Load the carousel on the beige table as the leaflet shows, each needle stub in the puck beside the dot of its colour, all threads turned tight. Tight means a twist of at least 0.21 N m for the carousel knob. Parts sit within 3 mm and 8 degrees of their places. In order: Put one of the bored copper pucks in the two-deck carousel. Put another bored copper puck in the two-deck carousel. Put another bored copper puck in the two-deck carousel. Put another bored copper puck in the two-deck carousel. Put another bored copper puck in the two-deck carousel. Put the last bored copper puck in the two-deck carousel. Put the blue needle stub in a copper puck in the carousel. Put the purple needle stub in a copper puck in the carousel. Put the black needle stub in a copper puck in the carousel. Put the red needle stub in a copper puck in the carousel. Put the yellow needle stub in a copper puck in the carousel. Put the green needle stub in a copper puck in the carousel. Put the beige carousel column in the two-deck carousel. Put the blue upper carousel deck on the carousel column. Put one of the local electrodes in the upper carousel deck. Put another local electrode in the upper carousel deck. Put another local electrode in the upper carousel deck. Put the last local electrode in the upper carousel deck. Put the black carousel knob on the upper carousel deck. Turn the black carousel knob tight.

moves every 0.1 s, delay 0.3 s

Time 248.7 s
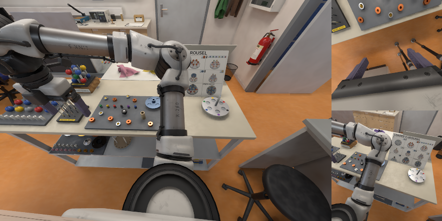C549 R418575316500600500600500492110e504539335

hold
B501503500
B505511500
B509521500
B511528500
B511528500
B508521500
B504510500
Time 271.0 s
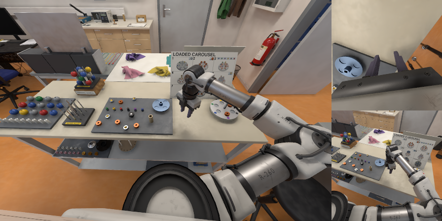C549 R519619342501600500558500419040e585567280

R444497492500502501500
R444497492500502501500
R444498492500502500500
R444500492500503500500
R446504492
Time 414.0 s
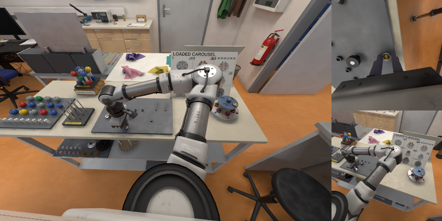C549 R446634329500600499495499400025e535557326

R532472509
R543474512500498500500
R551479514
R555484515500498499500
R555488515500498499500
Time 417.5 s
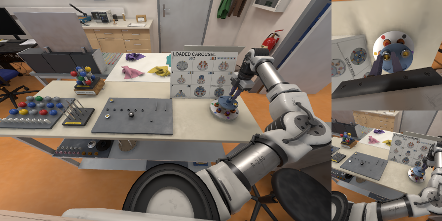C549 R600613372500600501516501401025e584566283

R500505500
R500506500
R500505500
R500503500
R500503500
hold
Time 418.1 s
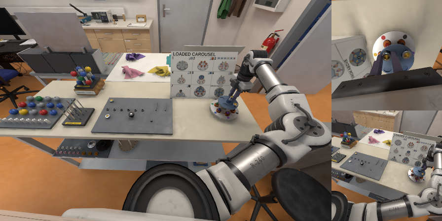C549 R600616372500600501516501401025e584567283

hold
hold
R500500500499499500513
hold
R500500500500500500500
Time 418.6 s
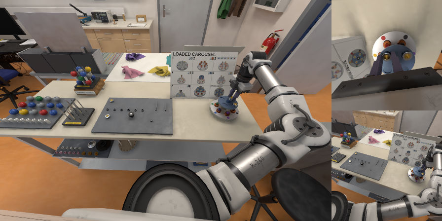C549 R600616372500600501516501401025e584567283

hold
hold
hold
R500497500
R500491500
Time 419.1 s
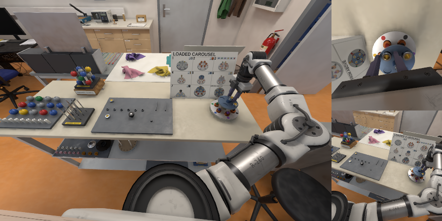C549 R600616372500600501516501401038e584567283

R497482500
R493473499
R481471498
R466475496
R453484495
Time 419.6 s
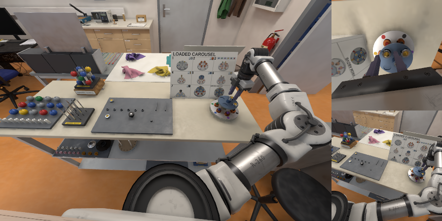C549 R599610372500600501516501401038e583564283

R446492494
R443499493
R442503493
R441505493
R441506494
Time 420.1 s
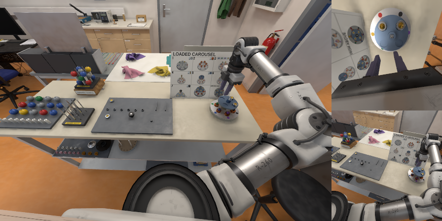C549 R573603368501600501516500401038e584559280

R441507494500500501500
R441507494
R441506494
R442505494
R442506493
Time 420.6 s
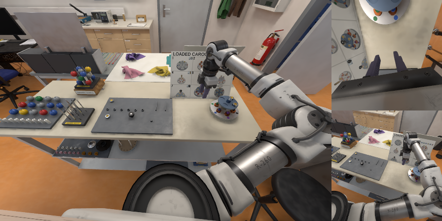C549 R546606365500600500516500401038e582558283

R442506493
R442506493
R442506493
R441507493
R441507494
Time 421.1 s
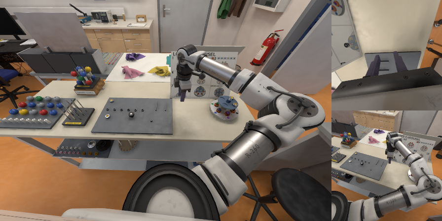C549 R513609361500600500516500401038e575557293

R442506493
R442506493
R442506493
R442506493
R442506493
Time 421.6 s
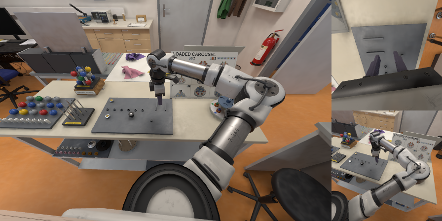C549 R486612358500600500516500401038e562555309

R441506493
R442507493
R442507493
R442507493
R442507493
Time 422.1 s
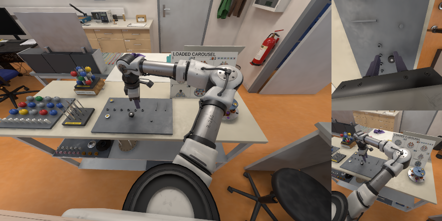C549 R454616354501600500516500401038e541555323

R442508493
R443510493
R449512494
R458514495
R472515496
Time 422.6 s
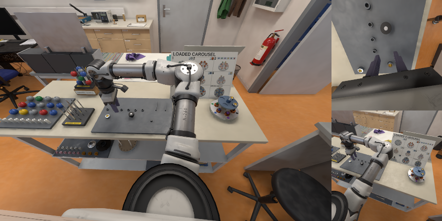C549 R427619350500600500516500401038e515557331

R486514498
R496510500
R499505500
hold
hold
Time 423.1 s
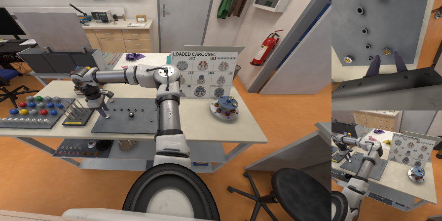C549 R414626349500600500516500401038e503561333

hold
R501505500
R501510500
R500514500
R500514500
R500511500
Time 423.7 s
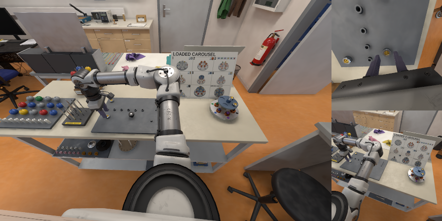C549 R414629349500600500516500401038e503562334

R500507500
R500504500
hold
hold
hold
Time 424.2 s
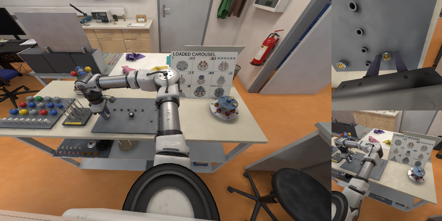C549 R414633349500600500516500401038e503564334

R500500500500500500462
hold
hold
hold
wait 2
R500497500
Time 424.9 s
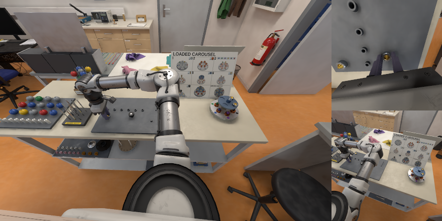C549 R414633349500600500516500401025e503564334

R501491501
R508482501
R520475501500499500500
R534473502
R547478503e545490493
R555484503
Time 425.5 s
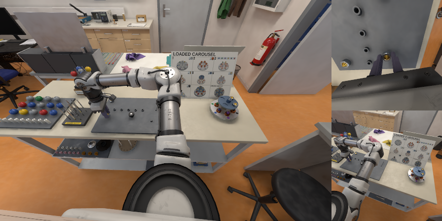C549 R418627349500600500516500401025e507561333

R558489503499499500500
R559492503
R559494504
R559495504
R559495503500499500500
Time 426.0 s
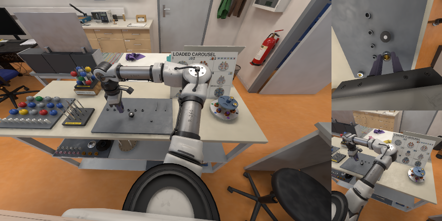C549 R445619351499600500518500402025e532557327

R559495503
R559495503
R559495503
R559495503500499499500
R559495504
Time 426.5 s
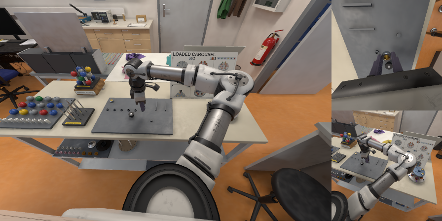C549 R475617352499600500518500402025e557557313

R560496504
R560496503
R559495503
R559494503
R559495503500499499500
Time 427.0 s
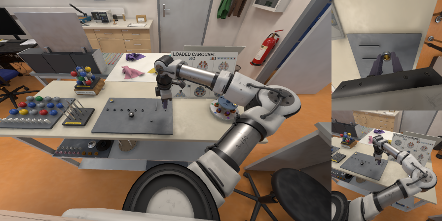C549 R506615354499600500519500402025e575558295

R559495503
R559495503
R559495503
R559496503500499500500
R560496503
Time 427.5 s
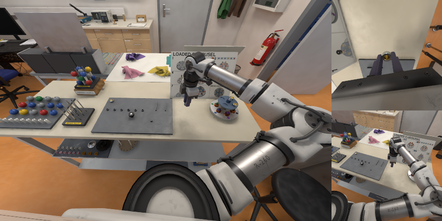C549 R539612356500600500520500402025e584560279

R560496503
R558497503
R558498502
R554502502499499499500
R546506502
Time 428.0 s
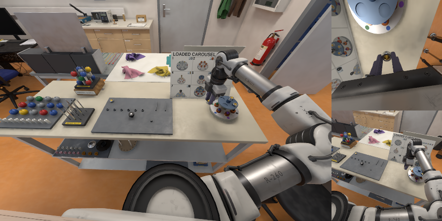C549 R569610358499600501522501402025e588562270

R531509502
R517510501
R506508501
R501504500
hold
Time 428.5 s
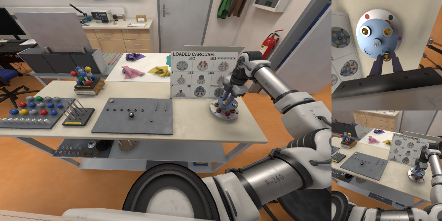C549 R586613359500600500522500403025e589564269

R500500500
hold
R499502500
R499504500
R500505500
R500505500
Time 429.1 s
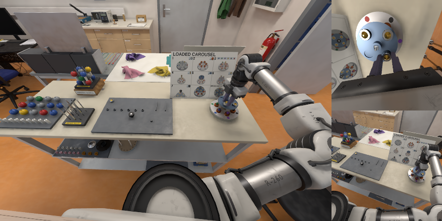C549 R586614359500600500522500403025e589565269

R500504500501499500500
R500503500
R500502500
hold
hold
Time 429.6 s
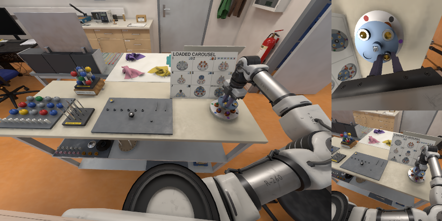C549 R586616359500600501523500403025e589566268

hold
R500500500500500500513
hold
hold
hold
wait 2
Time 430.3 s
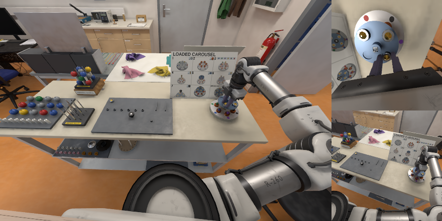C549 R586617359500600501523501403038e589566268

R500497500
R500491500
R496485501500501500500
R488483502
R475485504499502500500
R461490506500503500500
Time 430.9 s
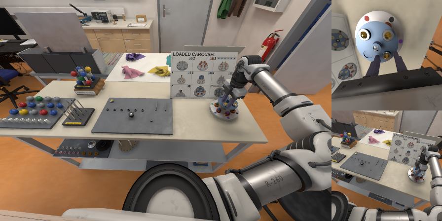C549 R585613359500600501522501403038e589565268

R450495507500504500500
R443499508500504501500
R442502509500504501500
R442503509500503500500
R442504508500503500500
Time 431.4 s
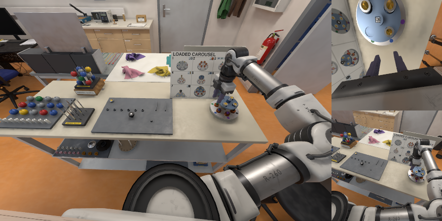C549 R565609362500600500517500402038e586561274

R441503508500504501500
R441504508500504501500
R441504509500503500500
R442504509500503500500
R442504508500504501500
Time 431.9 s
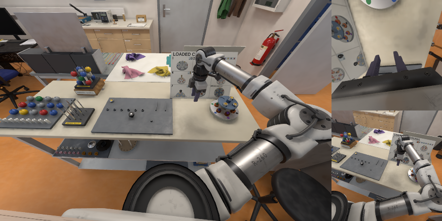C549 R536611366500600500511500401038e580559287

R442504508500504501500
R442504508500504500500
R441503509501503500500
R441504508501503500500
R442504508500504501500
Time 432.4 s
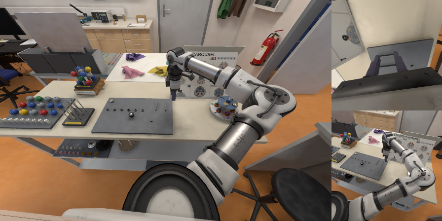C549 R503613370500600500503500400038e568558304

R442504508500504501500
R442504508500503500500
R441504508500503500500
R441504508500504500500
R442504508501504500500
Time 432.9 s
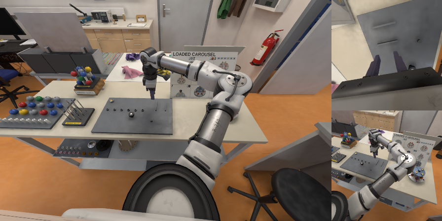C549 R473615374500600500497500400038e548558320

R442504508501503500500
R442504508501503501500
R442505508500504501500
R442505509500504500500
R442506508501503500500
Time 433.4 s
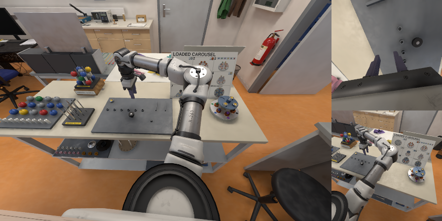C549 R443617378500600500491500400038e523559331

R443508508501503500500
R449511507501504500500
R458513506500504500500
R472515504501503500500
R486514503501502501500
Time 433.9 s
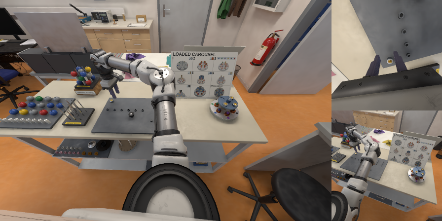C549 R414621382500600500484500401038e493564333

R496510501
R500505501
hold
hold
hold
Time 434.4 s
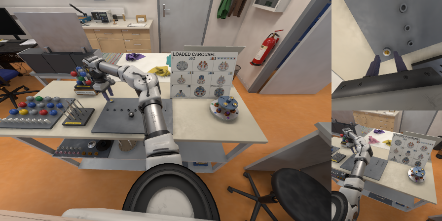C549 R409626383499600500482500402038e484568333

R500505499500501500500
R500510499
R500514499
R500514500
R500512500
R499508500
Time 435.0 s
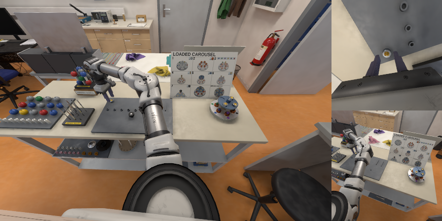C549 R409629383499600500481500402038e485569333

R499504500
R500501500
hold
hold
R500500500500500500462
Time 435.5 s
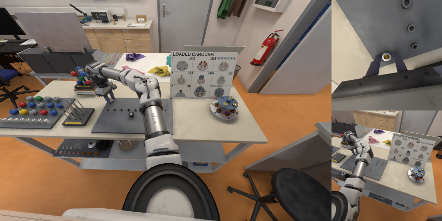C549 R409633383499600500481500402038e485571333

hold
hold
hold
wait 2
R500499500
R500494500
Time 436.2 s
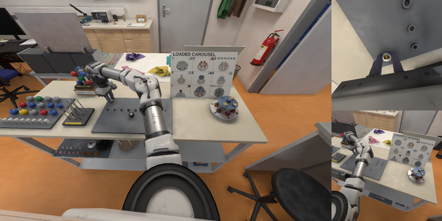C549 R409633383499600500481500402025e485571333

R503487500500501500500
R512479499500503500500
R524474499500504500500
R539476498500504500500
R550481497499503500500
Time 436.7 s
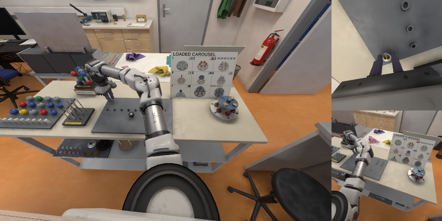C549 R411629383499600500479500402025e487569333

R555486497499503500500
R557490497499503500500
R557493496500504500500
R558495496500504500500
R558495496499503500500
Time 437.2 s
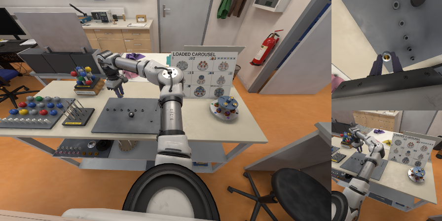C549 R438619381499600501473500404025e512561333

R558495497499503499500
R557495497500504499500
R557495496500504500500
R558496496499503500500e543501478
R558496497499503500500
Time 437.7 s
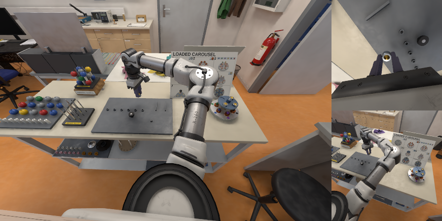C549 R464617380500600501467501406025e537558325

R557496497500503500500
R557495496500504500500
R557495496500504500500
R557495496499503499500
R558495496499503499500
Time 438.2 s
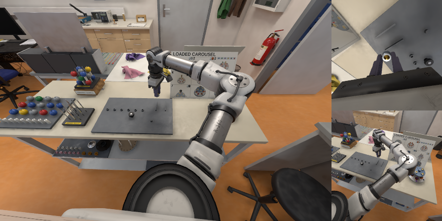C549 R497615377499600501461500408025e558558313

R558495496500504500500
R558495496500504500500
R557496496500503500500
R557496497500503499500
R557496496500504499500
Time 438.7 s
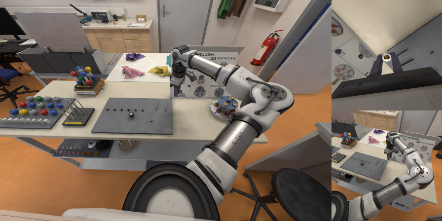C549 R523612376499600500456500410025e572557299

R558495496500504500500
R557496496500503500500
R557496496500503500500
R557497496500504499500
R557498496500504499500
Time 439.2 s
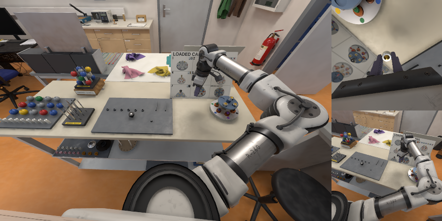C549 R556610374499600501450500413025e580558287

R555500496499503499500
R547504497499503500500
R537507497500503500500
R523510498501503500500
R510510499
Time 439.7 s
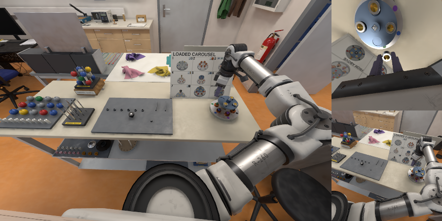C549 R582610372499600500445499417025e582560282

R502507500500501499500
hold
hold
hold
R500502501
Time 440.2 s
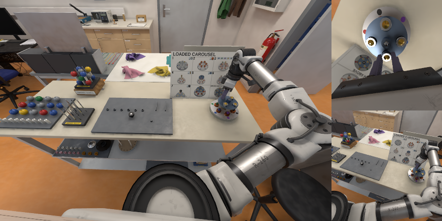C549 R587614372500600500443500418025e583562281

R500505501
R500506500
R500505500
R500504500
R500503500
hold
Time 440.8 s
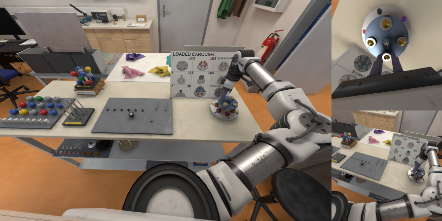C549 R587616372500600500443500418025e584563282

hold
hold
R499500500500500500519
hold
R500500500
hold
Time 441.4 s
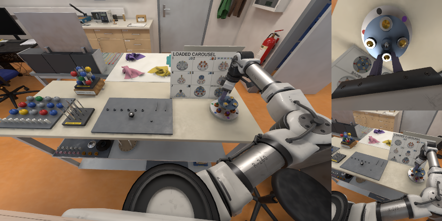C549 R587616372500600501443500418025e584563282

hold
hold
R500497500
R500491500
R496486499500499500500
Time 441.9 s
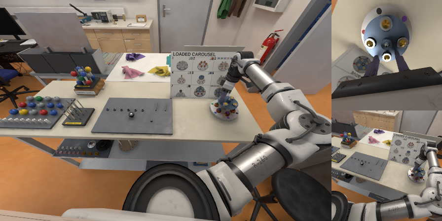C549 R587616372500600501443500418044e584563282

R489483498500497500500
R477485497500494500500
R463490495500492500500
R452496493500491500500
R446500492500491500500
